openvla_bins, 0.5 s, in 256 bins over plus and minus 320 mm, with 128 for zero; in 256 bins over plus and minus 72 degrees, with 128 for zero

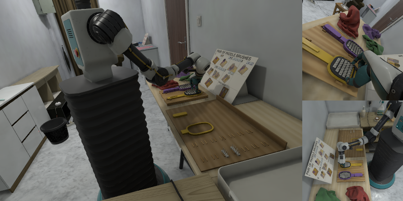R 302 -79 1171, 15 89 43, -19 -40 90, 32, tips 15 15 124, 15 78 125, 6 45 63, -10 43 56, -22 41 50. Base. Camera 525, -14 -89 -42

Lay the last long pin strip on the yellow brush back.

128 128 128 128 128 128 108 128 120 129 127 136 129 128 128 129 128 128 129 128 128 128 128 128 128
